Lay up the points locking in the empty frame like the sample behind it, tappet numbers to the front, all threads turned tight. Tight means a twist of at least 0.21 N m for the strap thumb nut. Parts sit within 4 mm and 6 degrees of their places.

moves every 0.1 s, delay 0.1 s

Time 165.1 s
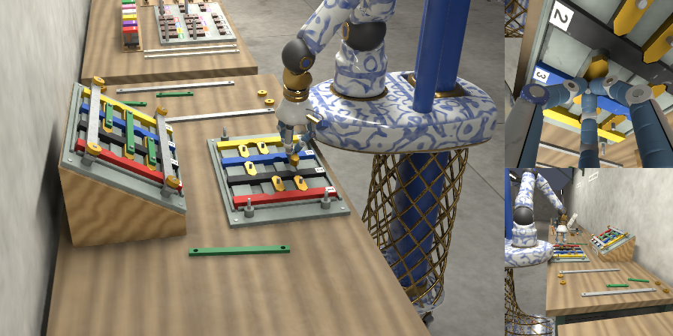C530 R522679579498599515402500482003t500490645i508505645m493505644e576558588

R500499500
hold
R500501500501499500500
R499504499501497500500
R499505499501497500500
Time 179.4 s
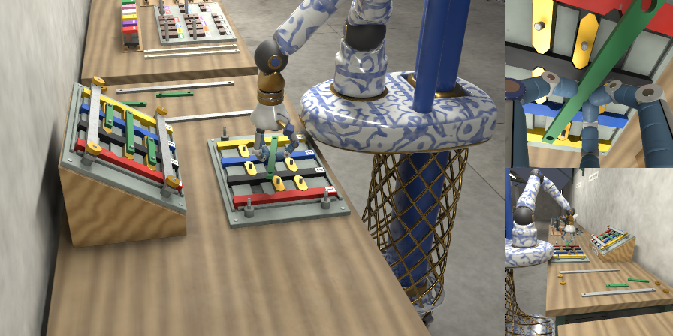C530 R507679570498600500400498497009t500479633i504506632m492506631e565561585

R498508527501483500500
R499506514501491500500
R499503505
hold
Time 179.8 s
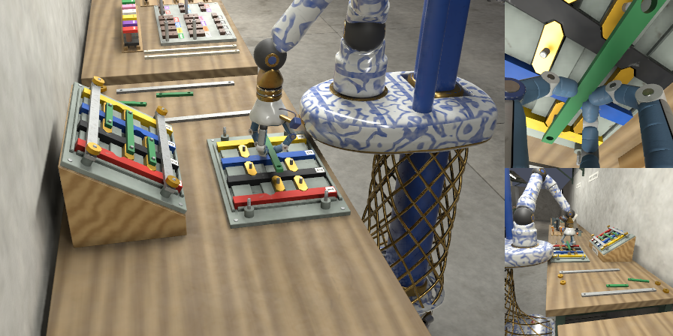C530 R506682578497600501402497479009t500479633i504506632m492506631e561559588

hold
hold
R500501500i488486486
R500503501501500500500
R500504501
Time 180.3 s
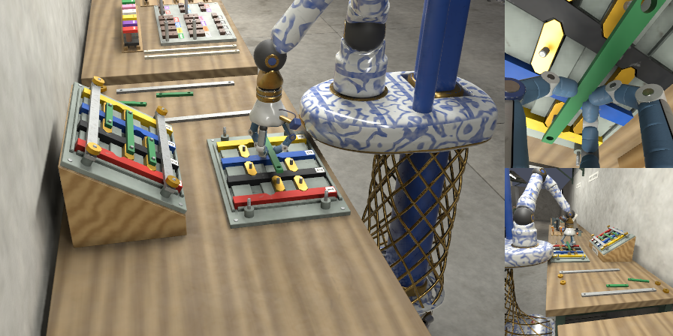C530 R506683578497600501402498480009t500479633i504506632m493506631e561559588

R500505500501500501500
R500505500
R500505500501500501500
R500505500
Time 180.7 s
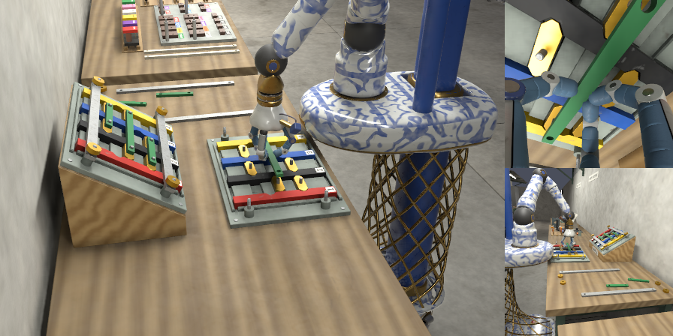C530 R506685578496600503402497480009t500479633i504506632m493506631e561561586

R500505500
R500504501
R500504501
R500504500
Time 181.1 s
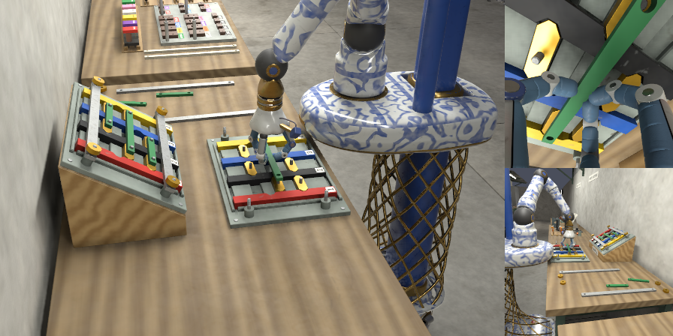C530 R506688578496600503402497480009t500479633i504506632m493506631e559562585

R500503500
R500503500
R500504500
R500504500i488485486
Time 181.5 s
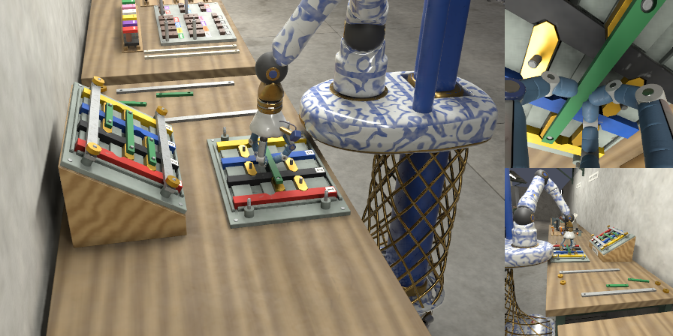C530 R506690578496600503402496479009t500479633i504506632m493506631e558563584

R500503500
hold
hold
Rt500513492i489487488m511492489
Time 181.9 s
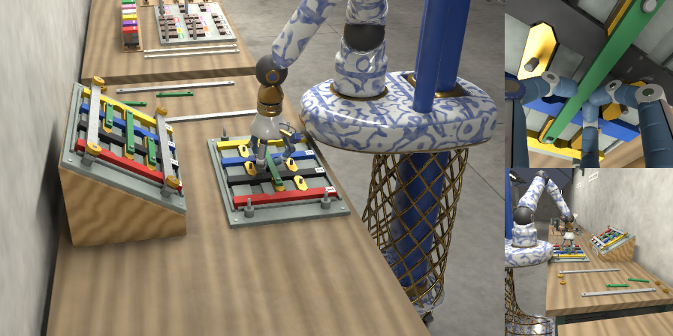C530 R506691578496600503402496479010t500479633i504506632m492506631e558563583

R500500501t500505497i495494496m505496496
Rt500499500i500500501m499500500
R500501500t500499500i501501500
R500501500t500498500i502501500m499501500
Rt500498500i502501499m498501500
Rt500496500i504502500m496502500
Rt500495500i513505500m491504501
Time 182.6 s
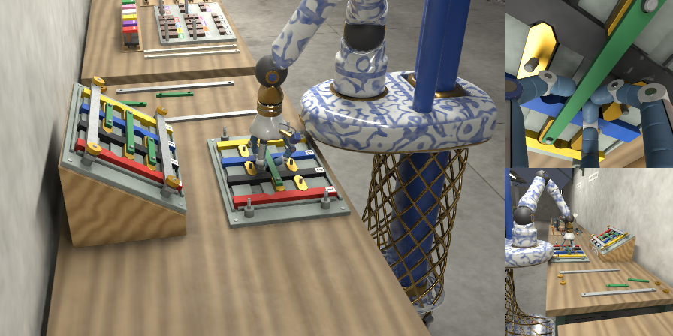C530 R506691578496600503402497479015t500476633i506508632m490508632e558564583

Rt500498500m491504501
Rt500501500i509503501
Rt500504500i504501500m497501500
Rt500504500
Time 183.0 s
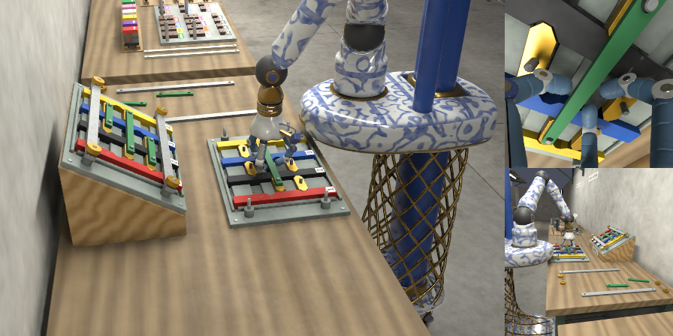C530 R506691578496600503402497479030t500473633i518512633m482511633e558564583

Ri501499500
R500499500
hold
R500497500
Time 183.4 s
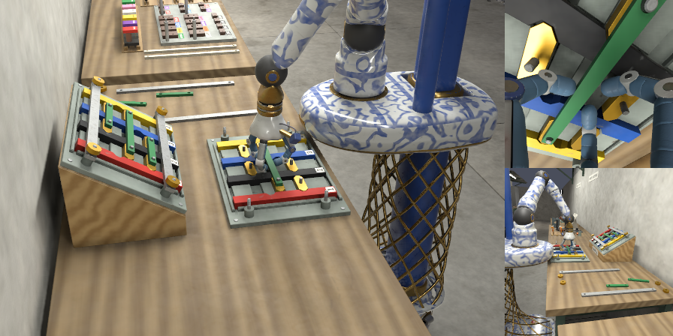C530 R506691578496600503402497479030t500477633i519511633m481512632e558563583

R500496500
R501494501t500501499
R501493501
R501492501
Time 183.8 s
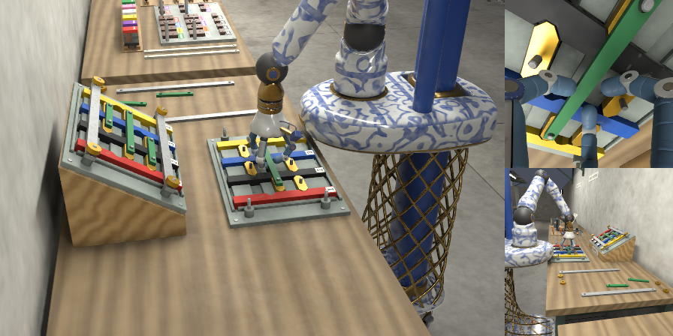C530 R506689578496600503402496479029t500477633i520511633m481512632e559563584

R501492500
R501493500
R501494500
hold
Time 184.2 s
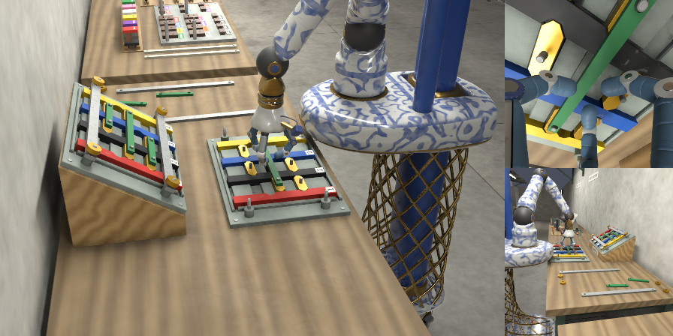C530 R507686578496600503402496480029t500477632i520511633m481512632e561560586

hold
hold
R500498500t500496500i503502500m496502500
R500495501
R500491501m497501500e508498501
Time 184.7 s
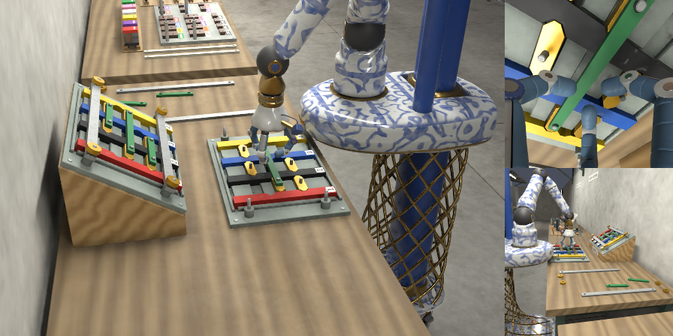C530 R507685578496600503402497480033t500475632i521512633m479512632e561560587

R500488501e509497502
R500490500e506497504
R500494500e503498503
Re502499501
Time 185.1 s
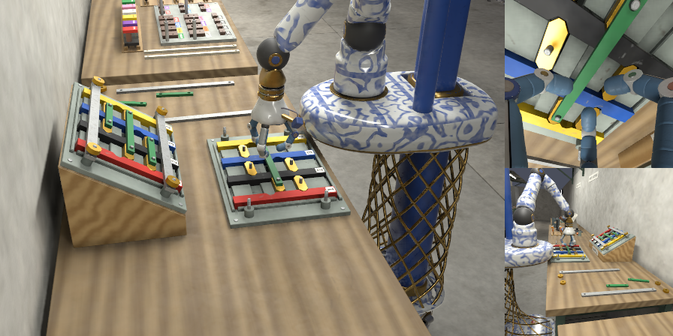C530 R507681578496600503402497480036t500473632i522513633m477513633e564558588

hold
hold
B502496500
B508485500
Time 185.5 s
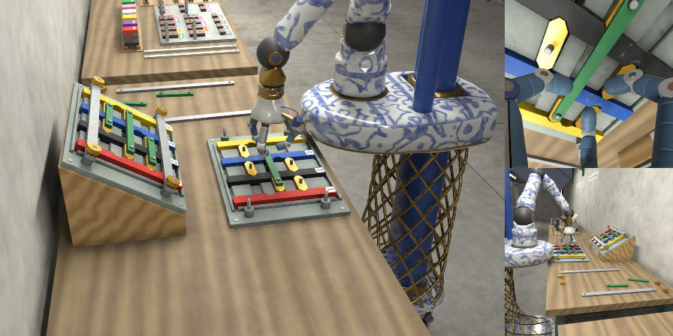C530 R507680578496600503402496480037t500473632i522513633m477513633e564558589

B515471500
B520461500
B521459500
B518466501
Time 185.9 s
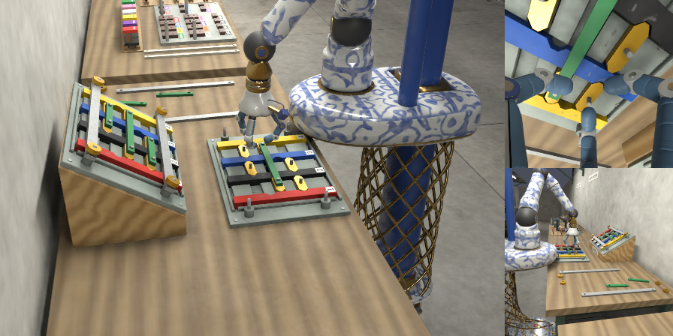C530 R496680592496600503402497480037t500473632i522513633m477513633e554558602

B511478500
hold
hold
hold
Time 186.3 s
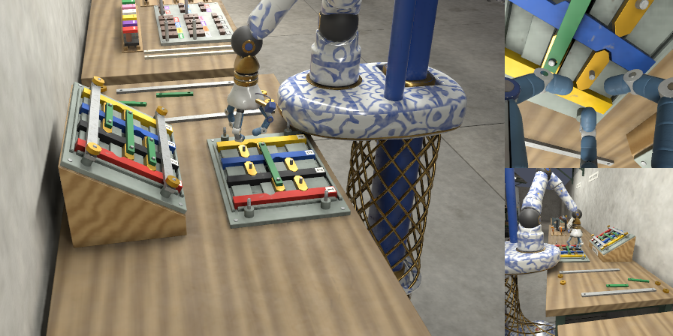C530 R492680597496600503402497480037t500473632i522513633m477513633e550558607

hold
hold
hold
R497500503500499500500
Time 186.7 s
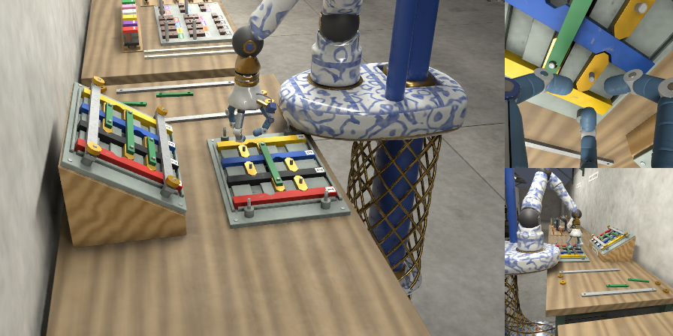C530 R493680597496600503402497480037t500473632i522513633m477513633e550558607

R491500508500497500500
R479500519500492500500
R466499530500487499500
R457499539500484499500
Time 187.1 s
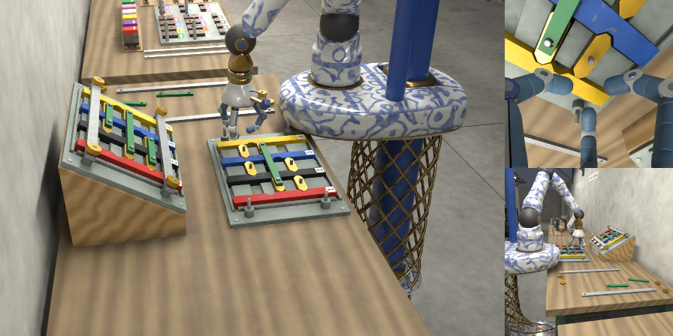C530 R484680605496600503405497468037t500473632i522513633m477513633e542558609

R453500543500483500500
R452500544500482500500
R452500545500482500500e458508516
R451499545500482500500e460511517
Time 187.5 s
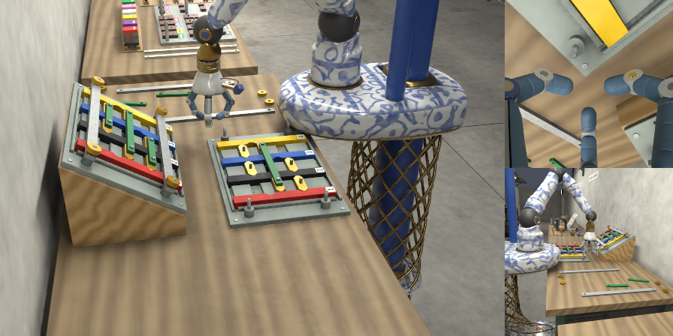C530 R464680624498600502417499445037t500473632i522513633m477513633e523560616

R451499545500481500500e460513520
R452500545500481500500e461514523
R452500545500482500500e462516525
R452499545500482500500e463519527
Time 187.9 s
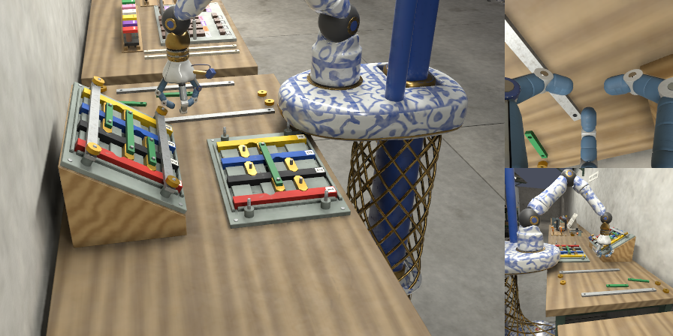C530 R443680643499600502435501424037t500473632i522513633m477513633e505567626

R452499545499482501500e464521529
R452500545499482501500
R452500545500482501500
R452501545500482501500
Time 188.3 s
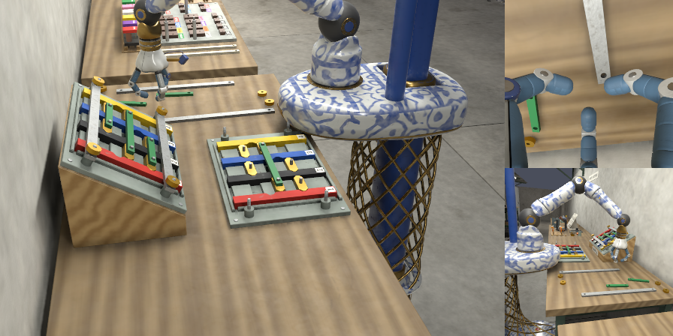C530 R422680663500600501459501409037t500473632i522513633m477513633e490577640

R452504544499482501500
R456513541499483501500
R462522535500486501500
R474522523500491501500
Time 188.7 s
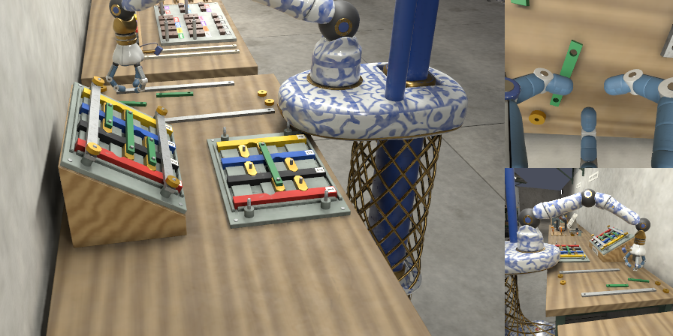C530 R404686681501600500483500402037t500473632i522513633m477513633e477598657

R486516511500495501500
R495507504
R498502500
R500500499500500501500
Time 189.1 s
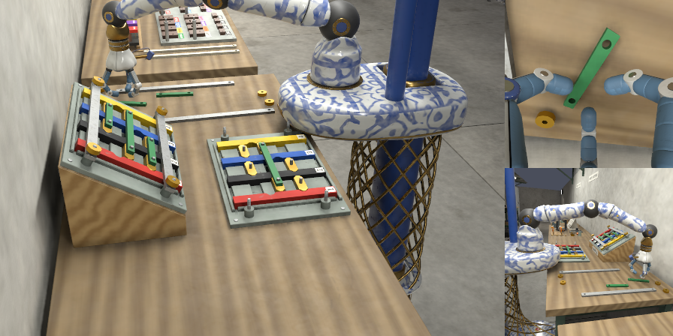C530 R400690684501600500487500401037t500473632i522513633m477513633e475605662

R500500499
hold
R500501499
R501505499500499500500
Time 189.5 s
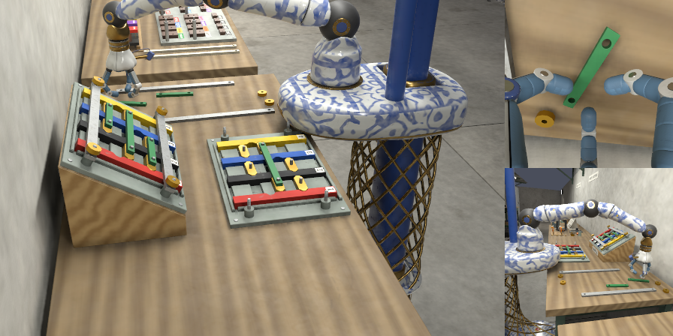C530 R400690684500600500487500401037t500473632i522513633m477513633e475605661

R501509498
R501511498500499500500
R501512498
R501512499500499501500
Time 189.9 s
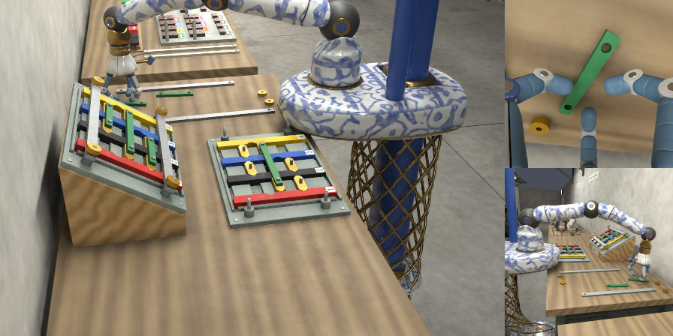C530 R401695683500600500489500401037t500473632i522513633m477513633e475606661

R500511500
R500509500500500500500
R500507500
hold
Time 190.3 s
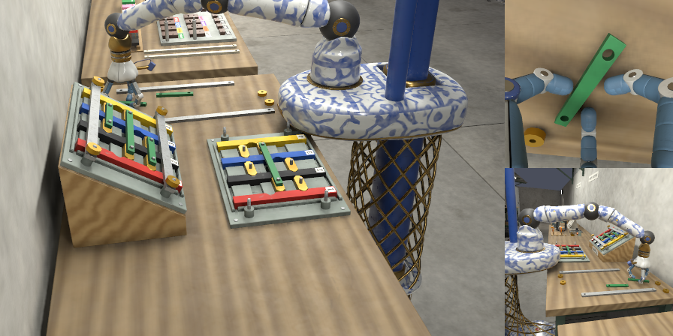C530 R401699683500600500489500401036t500473632i522513632m477513632e474608661

hold
Rt500503500i498499500m502499500
Rt500505500i496498500m504498500
hold
Rt500503501i496498501m504498501
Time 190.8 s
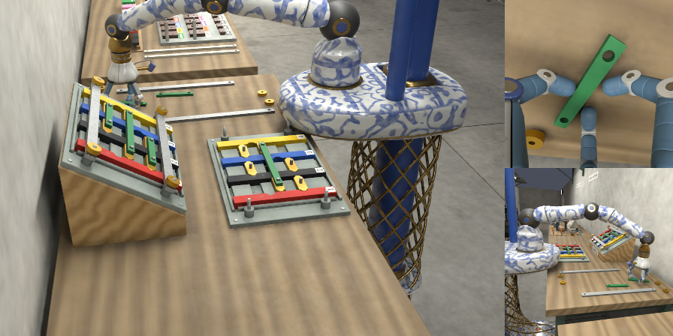C530 R401699683500600500489500401029t500477632i519511632m480511632e474608661

Rt500497501i496498501m504498501
Ri496497500m504498500
Ri496497500m504497500
Ri496497500m504498500
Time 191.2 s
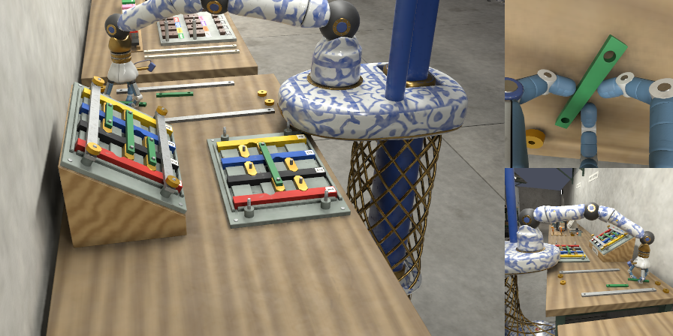C530 R401699683500600500489500401023t500476632i515509632m485509632e474608661

Ri496498500m504498500
Ri496498500m504498500
Ri496498500m504498500
Ri496498500m504497500
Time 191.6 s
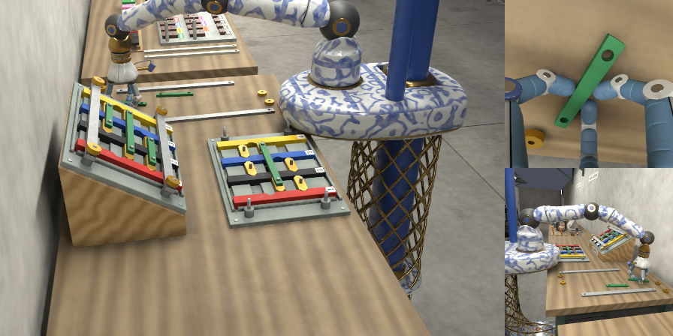C530 R401699683500600500489500401018t500476632i511507632m488507632e474608661

Ri496497500m504497500
Ri501500500m504497500
Rm504497500
Rm504497500
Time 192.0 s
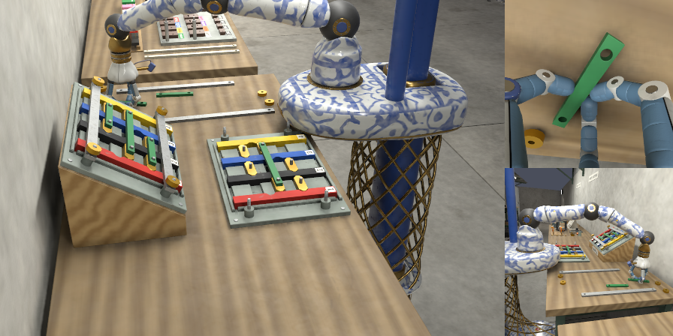C530 R401699683500600500489500401013t500475632i509506632m493504633e474608661

Rt500507498i493496496m505497496
Rt500512495i487493491m510494490
Rt500515493i484491487m513491486
Ri486491488m513491487
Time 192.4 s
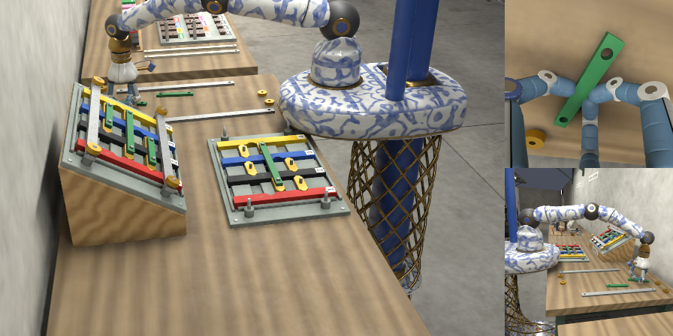C530 R401699683500600500489500401009t500477632i507505631m495505632e474608661

R500501500t500514493i486490488
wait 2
R500497500
R502491499
R508478496500502500500e505477489
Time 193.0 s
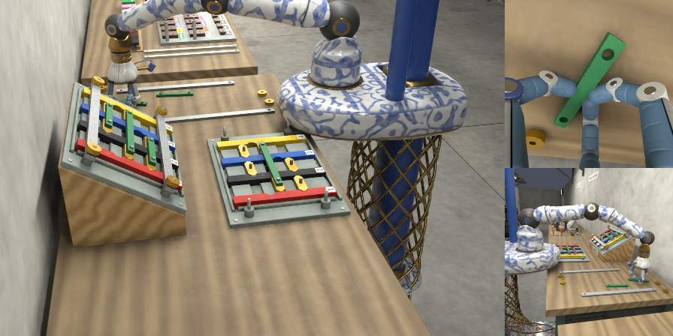C530 R401699683500600500489500401009t500478632i506505632m495505632e474608661

R516467491500504500500m514490487e511462482
R528463484500507500500e519449476
R539467478500509500500e526444472
R546478473500511499500i486490487e529450471
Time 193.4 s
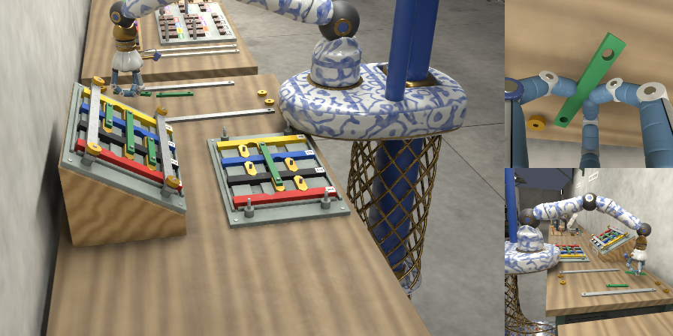C530 R410685678499600500481500402009t500478632i506505632m495505632e482586651

R548490471500512499500e529459473
R548497470500512499500e528467475
R547499470500512499500e528472476
R546499469500512499500
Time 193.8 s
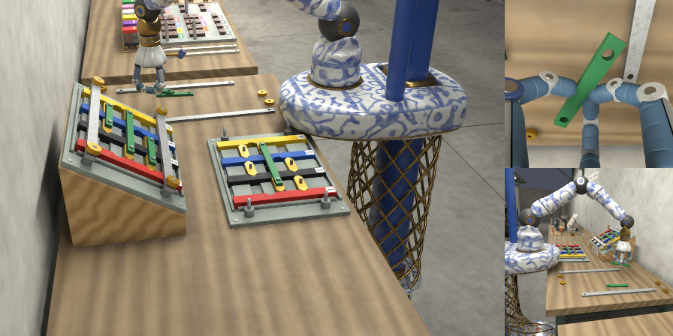C530 R430681666498600500464499407009t500478632i506505632m495505632e495571640

R546499468500512499500
R545500466500512498500
R544500466500512498500
R542500466500512499500
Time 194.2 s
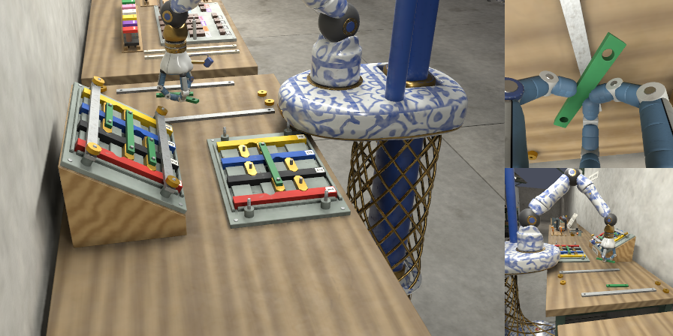C530 R449681652498600500448499415009t500478632i506505632m495505632e508561632

R542500465499512499500e530486483
R541499464499512499500e531488482
R540499463500512499500
R540500463500512499500
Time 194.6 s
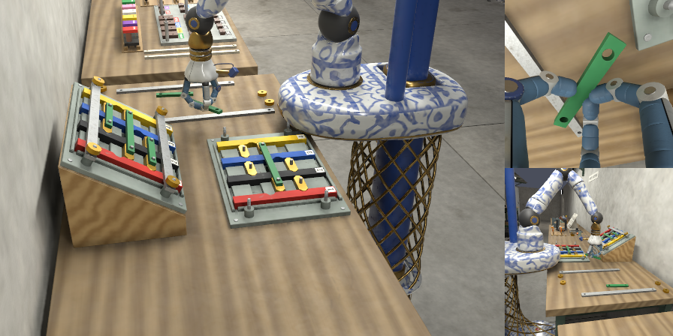C530 R465681638498600499435498424009t500478632i506505632m495505632e518557627

R539500462500512499500
R538500461500512499500
R537499460499512499500
R536499460499512499500e531498487
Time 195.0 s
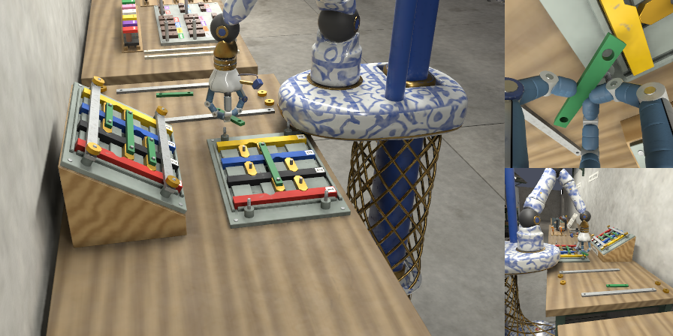C530 R482681622498600500422498437009t500478632i506505632m495505632e532553621

R536500460500512499500
R536500458500512500500
R534499457499512500500
R533499456499512499500
